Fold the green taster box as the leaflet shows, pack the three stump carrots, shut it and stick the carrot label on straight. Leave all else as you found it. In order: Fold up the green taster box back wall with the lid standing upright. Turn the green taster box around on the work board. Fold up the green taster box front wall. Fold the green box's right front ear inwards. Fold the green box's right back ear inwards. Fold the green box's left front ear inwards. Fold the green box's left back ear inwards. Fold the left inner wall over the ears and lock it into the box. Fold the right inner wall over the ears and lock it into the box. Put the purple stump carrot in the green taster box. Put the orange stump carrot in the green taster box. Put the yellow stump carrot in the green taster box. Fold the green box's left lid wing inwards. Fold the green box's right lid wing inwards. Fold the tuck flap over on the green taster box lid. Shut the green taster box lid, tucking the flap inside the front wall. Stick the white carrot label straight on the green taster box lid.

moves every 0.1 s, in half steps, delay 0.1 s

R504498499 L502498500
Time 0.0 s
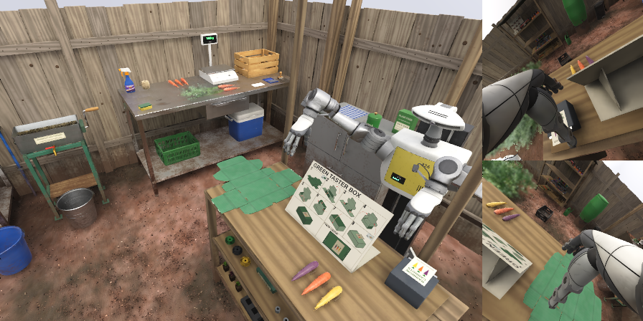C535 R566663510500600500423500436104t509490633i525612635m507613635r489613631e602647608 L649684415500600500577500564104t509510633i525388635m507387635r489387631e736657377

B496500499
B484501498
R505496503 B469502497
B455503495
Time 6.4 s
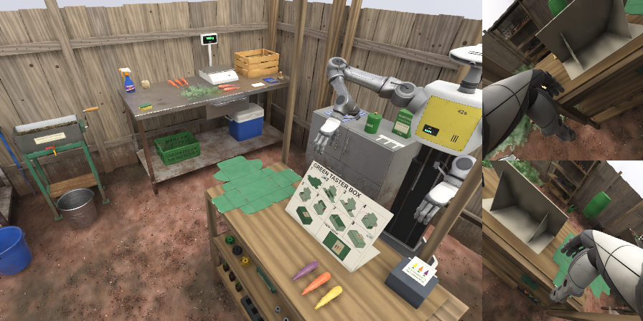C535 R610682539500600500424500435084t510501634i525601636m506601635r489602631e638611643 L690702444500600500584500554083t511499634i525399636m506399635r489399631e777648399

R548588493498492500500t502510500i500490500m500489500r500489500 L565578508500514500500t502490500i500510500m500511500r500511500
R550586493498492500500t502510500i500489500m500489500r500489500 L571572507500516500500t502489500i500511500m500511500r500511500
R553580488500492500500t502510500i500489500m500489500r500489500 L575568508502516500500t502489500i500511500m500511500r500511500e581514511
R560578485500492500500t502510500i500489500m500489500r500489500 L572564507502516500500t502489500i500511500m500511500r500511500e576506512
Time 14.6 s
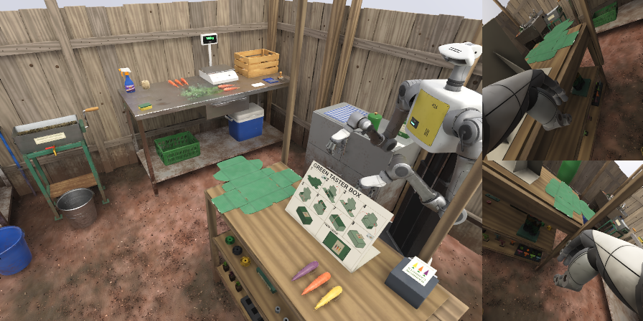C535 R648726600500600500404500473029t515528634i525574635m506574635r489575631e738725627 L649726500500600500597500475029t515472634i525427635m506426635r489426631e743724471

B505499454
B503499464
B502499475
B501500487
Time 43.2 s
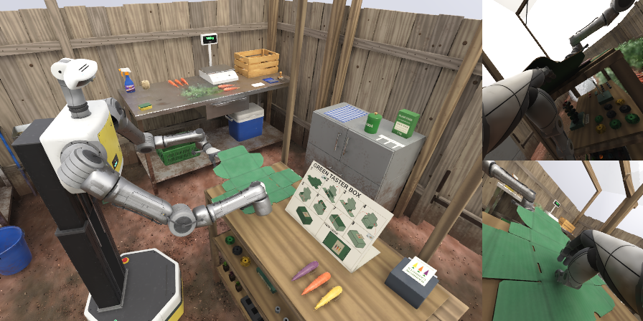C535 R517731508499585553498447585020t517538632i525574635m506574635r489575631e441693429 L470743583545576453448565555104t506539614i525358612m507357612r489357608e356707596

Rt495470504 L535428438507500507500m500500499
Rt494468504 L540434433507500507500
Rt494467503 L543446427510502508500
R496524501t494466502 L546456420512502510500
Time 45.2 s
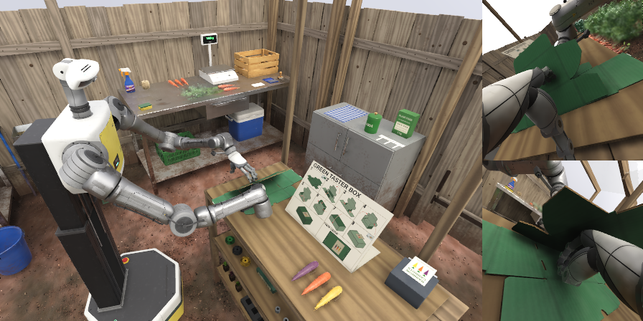C535 R517735508498584554499446584000t519552627i524561632m506563632r489575631e441694429 L500726532516597483434523571104t506539614i525358612m506357612r489357608e394699585

Rt496488505i501505502m500506502
Rt496486505i501506502m500505502
Rt496484505i501506501
Rt496483505m500502501
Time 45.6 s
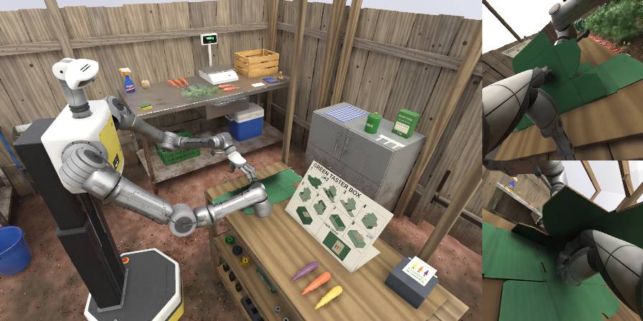C535 R517734508498584554498446584002t519549628i524566634m506570634r489575631e441694430 L499726532516597483433523571104t506539614i524357611m506357612r489357608e394699585

Rt496482505i500504500m500502500 Li501499500
Ri500503501
Rt496482505
Li501499500
Ri500501500
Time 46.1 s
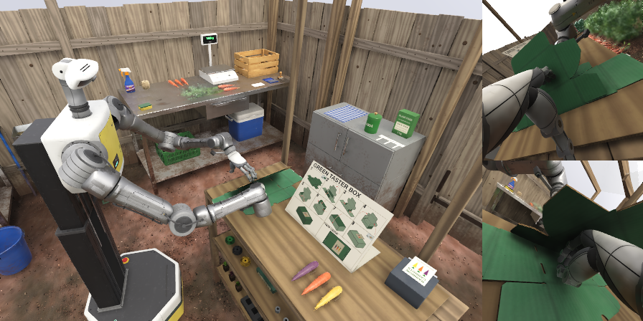C535 R517733509499584554498446584009t518547628i525572635m506573635r489575631e441694430 L499726532516597483434524571104t506539614i525357611m506357612r489357608e394699585

Rt496482506 Li501500500
hold
hold
hold
Rm500501500 Li502500501
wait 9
Li501501501
hold
hold
L496504501503500504500
L484496521497500496500
L470486546490500490500
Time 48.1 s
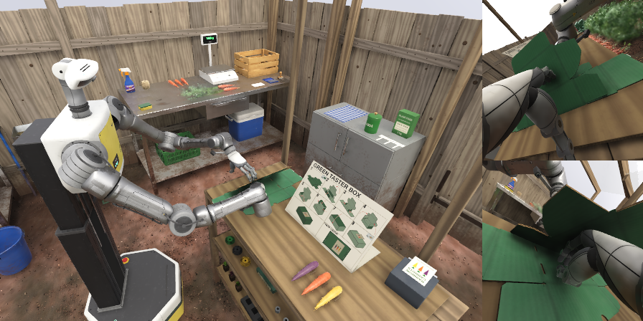C535 R517733509499584554498446584010t518547629i525573635m506573635r489575631e441694430 L499726532516597483433524571104t506539614i525357611m506357612r489357608e394699585

Rt496480505i500501500 L463486562485500486500
Rt496476505 L463494564485500486500
Rt495473506 L464506560485500485500
Rt495470506 L466514555485500485500e442512519
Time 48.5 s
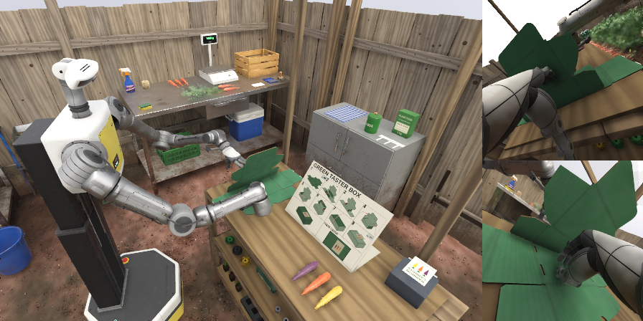C535 R517733509499584554498446584012t518545629i525573635m506574635r489575631e441694430 L493724543525593474436536568104t506539614i526358612m506357612r489357608e382701592

Rt494467505 L468522555485500486500i499500499e445512512
Rt494464505 L468528555485500486500
Rt493462504 L464532560486500488500
Rt493460504 L462532566488500490500i500499500
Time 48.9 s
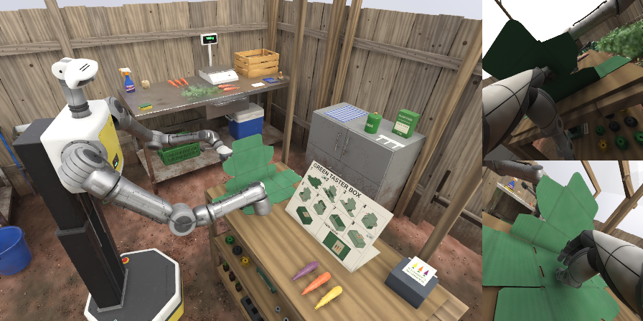C535 R517732509499584554498446584016t517541630i525574635m506574635r489575631e441693430 L486728555535586464441551563104t506539614i525358612m506357612r489357608e369704596

Rt493458503 L458526571
Rt493457503 L453520576
Rt493457503 L450516579505502505500
Rt493456502 L450514579510502510500
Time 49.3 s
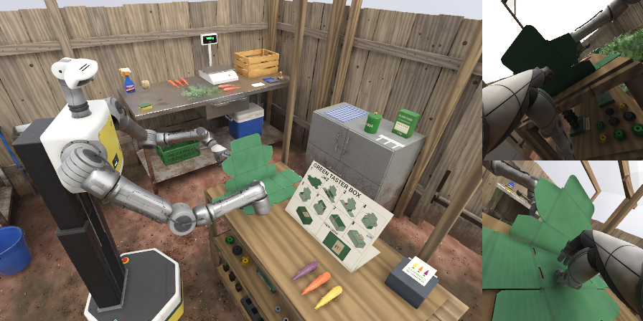C535 R517732510499584554498446584019t517538631i525574635m506574635r489575631e441693430 L477733571540582459444557560104t506539614i525357612m506357612r489357608e359704600

L450512581510500512500
L453512576510500510500
L470506546507500507500
hold
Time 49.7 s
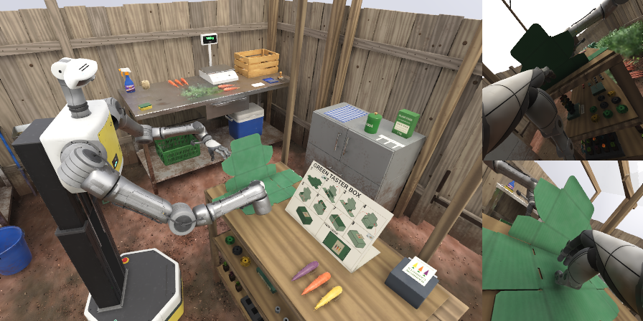C535 R517731510499584554498446584022t516535632i525574635m506574635r489575631e441693430 L466736588534587464441549564104t506539614i525357612m506357612r489357608e352698607

hold
hold
Rt493459502 L502500498
Rt493460502
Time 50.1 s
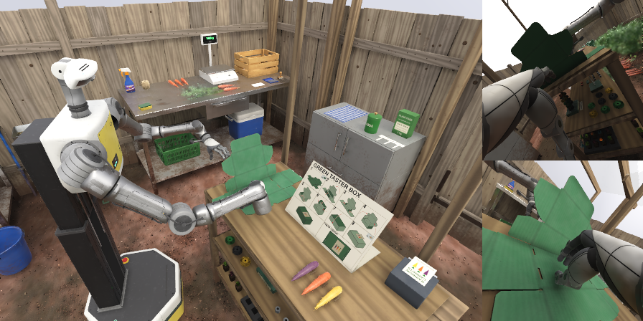C535 R517731510499584554498446584022t516535631i525574635m506574635r489575631e441693430 L465737590533588466440548564104t506539614i525357612m506357612r489357608e351698608

hold
hold
hold
R500480498488498500500t493454499i500506500m500507500r500506500 L500462498503498506500t500498501i500505504m500504504r500503504
R498434509475496499500t492453499i500507500m500508500r500507500 L500424500508496509500t501494504i500508507m500507507r500507507
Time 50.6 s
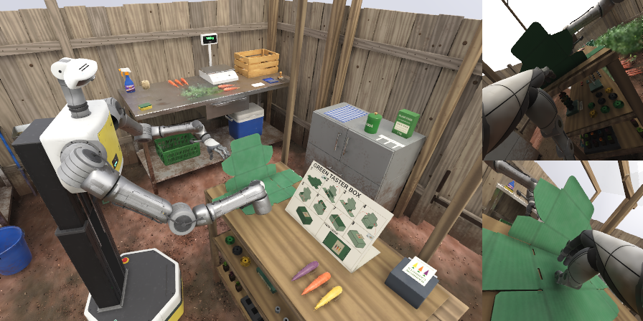C535 R517731510499584554498446584022t516536632i525574635m506574635r489575631e441693430 L465737590533588466440547564104t506539614i525357612m506357612r489357608e351698608

R493404520471494497500 L498406502510496508500t501492507i500511509m500510509r500510509
R487392529473490497500t500503500 L496408501510496508500t501490509i500511510m500511510r500511510
R483394538475488497500t503522502 L494408503508496509500t501488508i500511509m500511509r500511509
R482398544477486494500t504526502 L496416503508496509500t501489506i500511509m500511509r500511509
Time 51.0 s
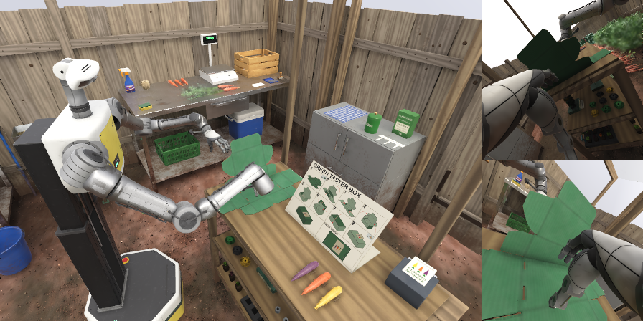C535 R516715513498593537494463593073t509492632i525580635m506581635r489581631e446688429 L465720591528592472435539565104t506531621i525368621m506367621r489366617e350689615

R480402546479484494500t503519500 L498446500t501490504i500511508m500511508r500512508
R480404546479484496500 L500480498i500511507m500512507r500512507
R479404549477484496500 L499498496500500500500i500512506m500512506r500512505
R479404549477484496500e537400556 Lt500497501i500512503m500512503r500511503
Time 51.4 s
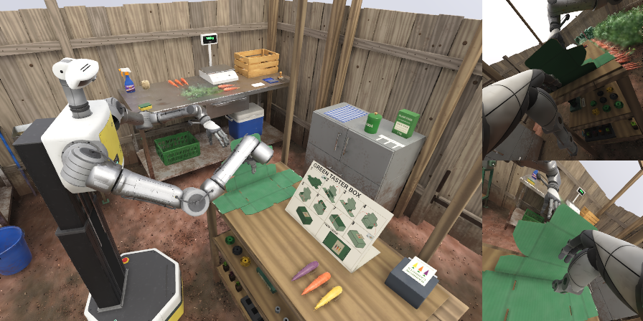C535 R512694522498598521482479596046t513519634i525581635m506581635r489582631e454674437 L464709592524594476432534565104t508518629i525381632m506381632r489381628e351683620

R477402549479482494500e535388555 Lt501494504i500512502m500511501r500511502
R477406549479482494500e524386563 Lt501491505i500510500m500511500r500509501
R473418554478482492500 Lt501489504i500509500m500511500r500510500
R466434559479478488500 Lt502488502i500510500m500511500r500510500
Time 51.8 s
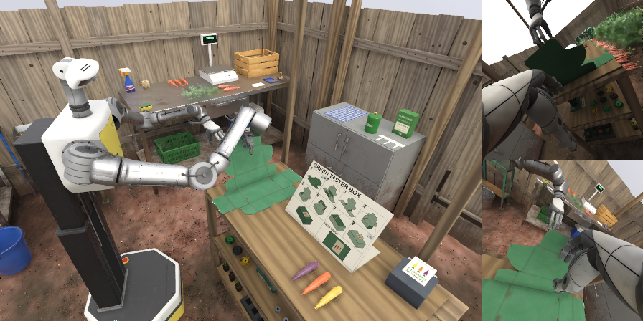C535 R508675533501600504469497595045t514520634i525581635m506581635r489582631e461652449 L464709592524594476432534565101t508513632i525396636m506395635r489394631e351683620

R461462562482476481500 Lt502490500i500511500m500511500r500511500
R456490561486476478500 Lt501491500i500511500m500511500r500511500
R456506559489476476500 Lt501492500i500511500m500511500r500511500
R459508554492476477500 L499496496t502491500i500511500m500511500r500511500
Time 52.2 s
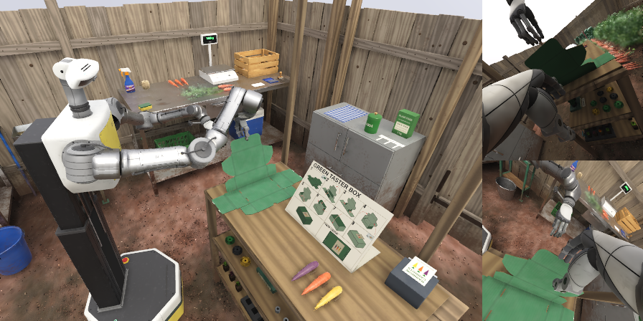C535 R501666546513599491455514588045t514520634i525581635m506581635r489582631e459639464 L464709592524594476432534565074t510499634i525409635m506409635r489407631e351683620

R472504534495484485500 Lt502489500i500511500m500511500r500511500
R488502510 Lt502489500i500510500m500510500r500511500
Lt502489500i500505500m500505500r500505500
Lt502489500i500504500m500504500r500504500
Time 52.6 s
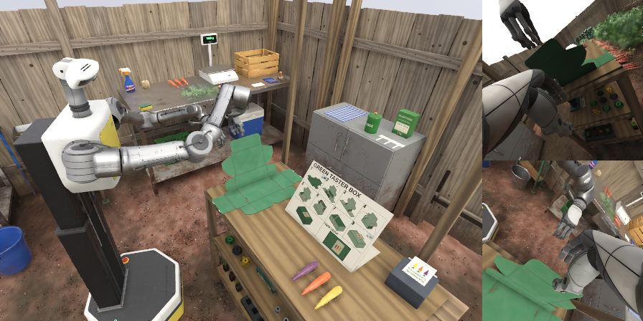C535 R497667554525596488447524582045t514520634i525581635m506582635r489582631e456638470 L464709592524594476432534565049t512487634i525423635m506422635r489421631e351683620

R497498494500500500500 Lt502489500
Lt500497500i500504500
L496498499t501485497i499510498m500505499
Lt500499500i500499500m501500500
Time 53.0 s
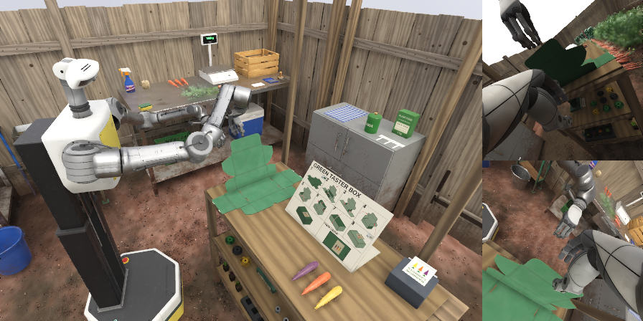C535 R497668553525596488447524582045t514520634i525581635m506582635r489582631e456638470 L465709592524594476432534565033t514475634i525427636m506426635r489425631e351683620

R497498496 Lt500499500i500498500m501500500
L497496496t499503502i500494501m500497501
hold
Li500499500m500499500
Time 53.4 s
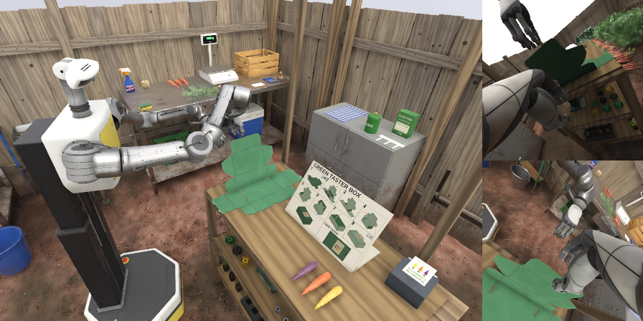C535 R497668554525596488447524582045t514520634i525581635m506582635r489582631e456638470 L464709592524594476432534565029t515473634i525428635m507427635r489425631e350683620

R499508494t500502500i500498500m500497500r500498500 L498498498
R500526492498500502500i500499500m500499500
R504540487497500505500t501516497i499491499m500496499r500498500
R504544487497500505500t500501500i500499500m500499500 Lt500500499
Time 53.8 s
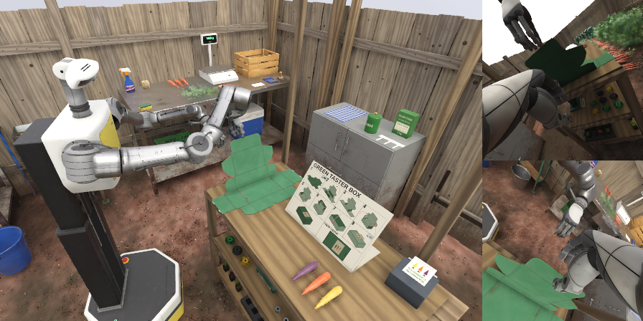C535 R497670553524596488447524581042t514521634i525579635m506580635r489580631e456639470 L464709592524594476432534565030t515472635i525427635m507426635r489425631e350683620

R503546485498498502500t500501501i500497501m500496501r500496500
R505546483t500499502i501498501m500497501r500495500
R507546480500500500500t500502501m500496500r500495500
R507548480t501504500i500495500m500494500r500495500
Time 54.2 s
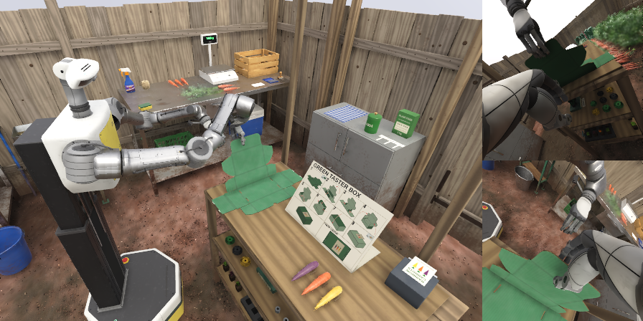C535 R499680551522597487446524581035t514525634i525576636m506577636r489577631e455644469 L464709592524594476432534565030t515472634i525427635m507426635r489425631e350683620

R505538483t500505499i500496499m500498499
R500516490t502518495i499489497m500495498
R497502496t500502500i500499500m500498500r500499500
Rt500507498i499496499m500497499
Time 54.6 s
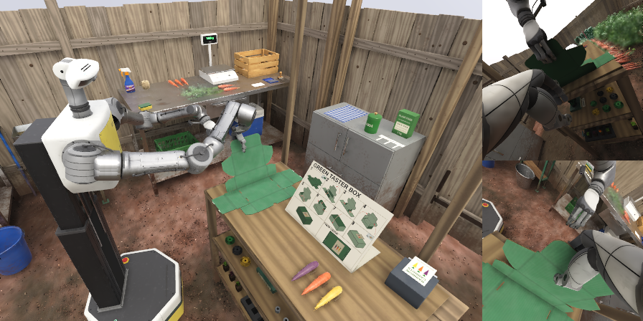C535 R500688548522597486446524581021t516533633i525569635m506572634r489572631e455648467 L464709592524594476432534565030t515472634i525427635m507426635r489425631e350683620

Rt498492502i500504501m500502501r500499500
Rt500498502i500498501m500498501r500495500
Rt500499502m500497501
Ri501497501r500495500
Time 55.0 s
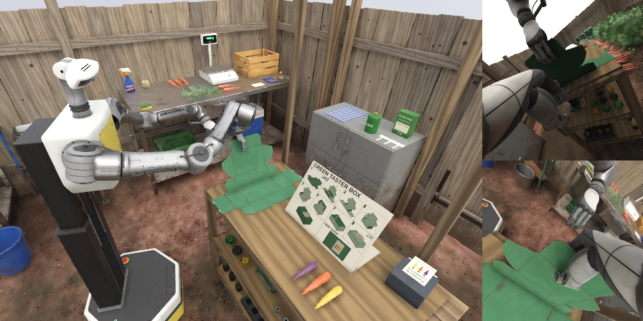C535 R500688548522597486446524581020t516533634i524568635m506571635r489570631e455648467 L464709592524594476432534565030t515472634i525427635m507426635r489425631e350683620

Rt501505500i500495500m500495500r500495500
Rt501505500i500494500m500495500r500495500
Rt501505500i500494500m500495500r500495500
Rt501504500i500494500m500495500r500495500
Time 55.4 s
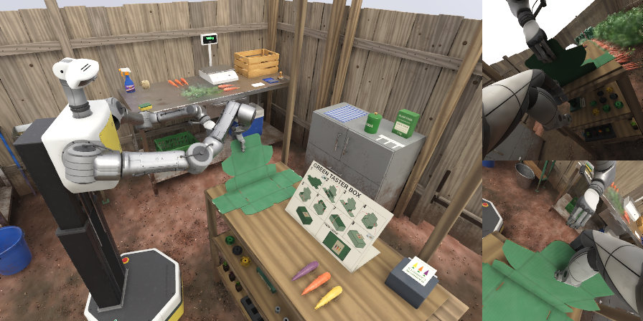C535 R500688548522597486446524581010t516537634i525563636m506565635r489563631e455648467 L464709592524594476432534565030t515472634i525427635m507426635r489425631e350683620

Rt501504500i500494500m500495500r500495500
Rt501504500m500495500r500495500
Rt500500499i500498499m500495500
Rt501512495i498490496m500498498r500495500
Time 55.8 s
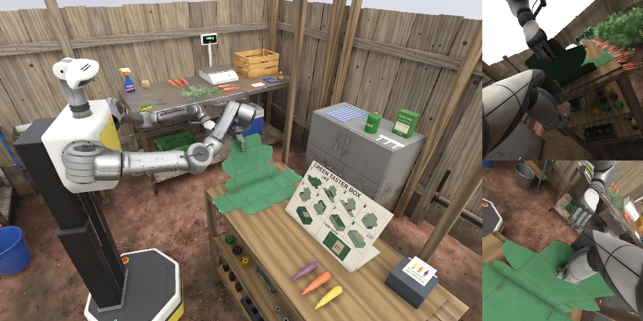C535 R500688548522597486446524581001t517541635i525558637m506559635r489558632e455648467 L464709592524594476432534565030t515472634i525427635m507426635r489425631e350683620

Rt503528487i496483492m500494496r500495500
Rt506542477i494476488m500491494r500494497
Rt506541478i494476488r500492496
Rt505540478i495475487r500491496
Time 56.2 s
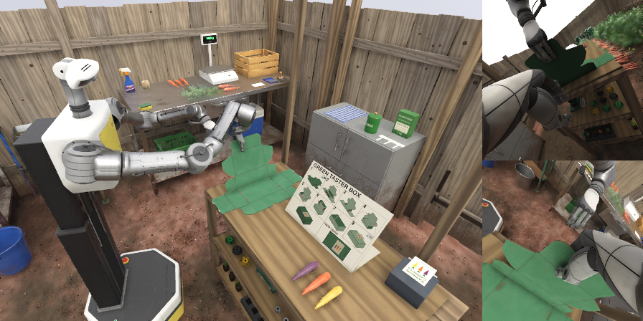C535 R500688548522597486446524581000t517543634i524556636m506556634r489555633e455648467 L464709592524594476432534565030t515472634i525427635m507426635r489425631e350683620

Rt505539478r500492496
Rt505539478
Rt505539478r501491496
Rt505539478r501492496
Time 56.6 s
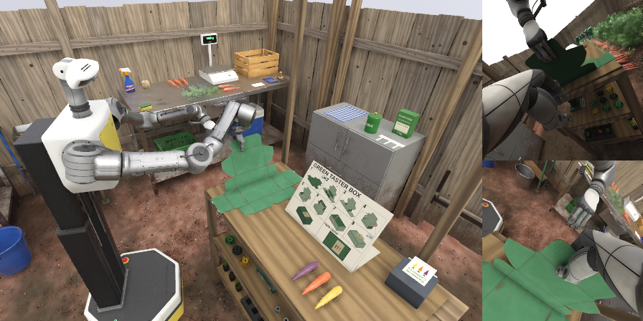C535 R500688548522597486446524581000t517543634i524556636m507556634r488555632e455648467 L464709592524594476432534565030t515472634i525427635m507426635r489425631e350683620

Rt505539478
Rt505539478
Rt505539478
R495496495t505539478
R495494495t505539478
Rt505539478
Rt505538478
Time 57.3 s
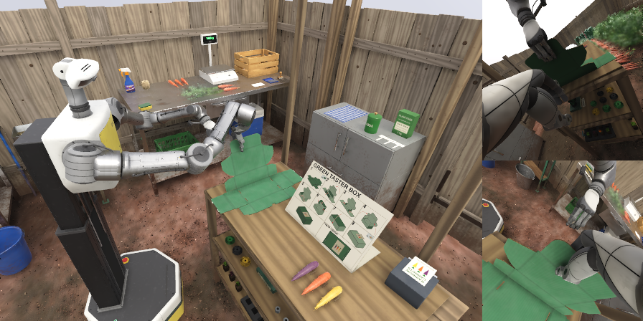C535 R500688548522597486446524581000t517543634i524556636m507556634r489555632e455649467 L464709592524594476432534565030t515472634i525427635m507426635r489425631e350683620

Rt505538478
R495496497t505538478
R487486496500504500500t504538479m499492496
R475476499500508500500t504538479
R458478504500520500500t504538479r500492496
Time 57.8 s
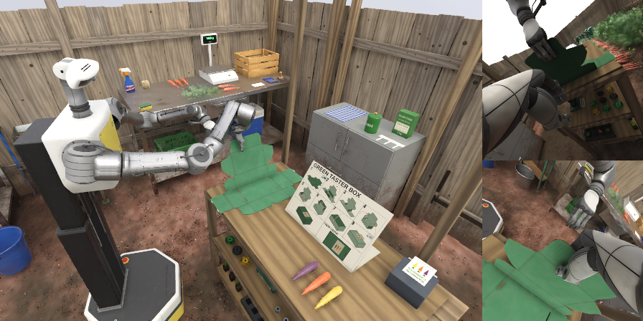C535 R499687548522597486447524581000t517544633i524556636m507556634r489555632e455649466 L464709592524594476432534565030t515472634i525427635m507426635r489425631e350683620

R445486508500530500500t504538479e500524480
R451496511500536500500t504538478e505512481
R467498510500538500500t504538478e502506489
R485500505500538500500t504538478e498508498
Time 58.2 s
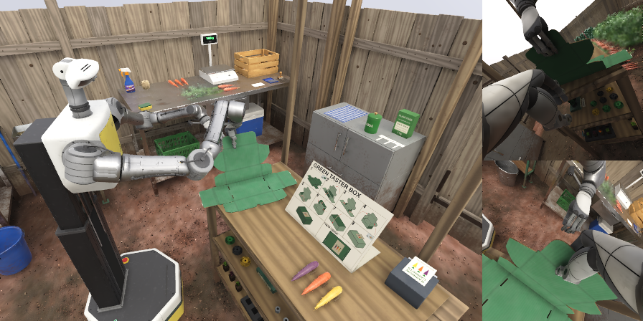C535 R490684550519596482463524590000t517544634i524556636m507556634r489554631e456653462 L464709592524594476432534565030t515472634i525427635m507426635r489425631e350683620

R494498503502536502500t504538478
R502498502502536500500t504538479
R507498497500536500500t504538479
R511498494500536500500t504538479
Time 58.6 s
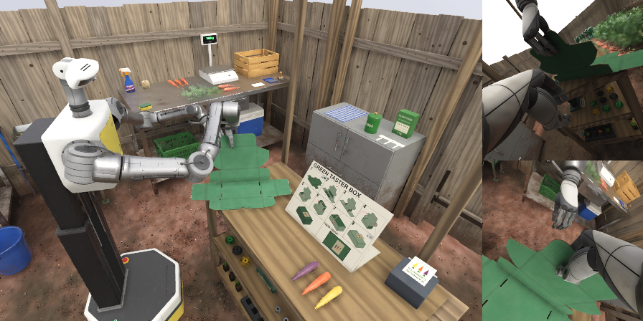C535 R488684551513597478489524597000t517544633i524556636m507556634r489554631e456655461 L464709592524594476432534565030t515472634i525427635m507426635r489425631e350683620

R517496491500538500500t504538479
R520496488500538498500t504538479
R524498485500536498500t504538479r500492496
R527498481500536500500t504538479m499493497
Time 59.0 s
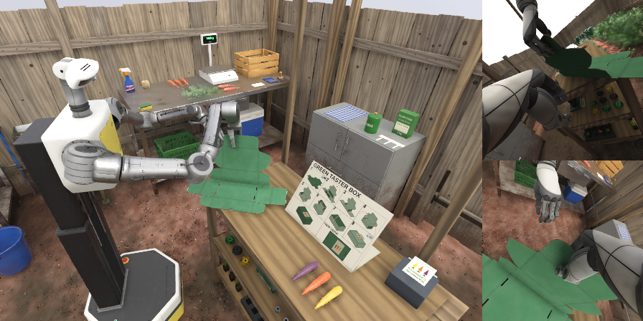C535 R492684550506597475516524596000t517544634i524557636m507556634r489554631e456656461 L464709592524594476432534565030t515472634i525427635m507426635r489425631e350683620

R528498476500536500500t504538479 L499498494500502500500
R530498474500538498500t504538479 L509494474500514500500
R531498472500538498500t504538479 L523488451502526500500
R533498467500536500500t504538479 L531486439502534502500
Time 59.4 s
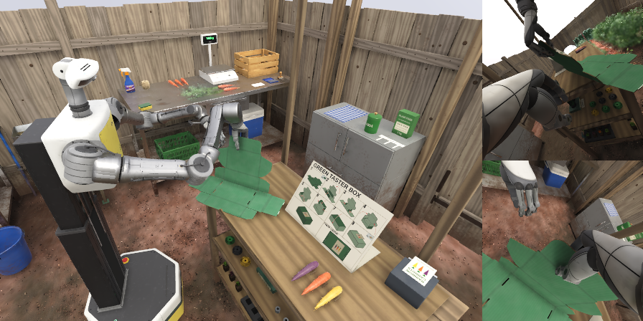C535 R498684546499597474541524588000t517544634i524557636m507556634r488554631e456657460 L465708590523594475435534568030t515472634i525427635m507426635r489425631e352683620

R534498465500536500500t504538479e510488488 L533486437502538502500
R534498463500538500500t503538479e515480481 L531484435502538502500
R533496459500538498500t503538479e513484481 L530484433502536502500i500501500m500501500r499501500
R530496456500536498500t503538479e508494486 L531488427504534501500t500497500i500502500
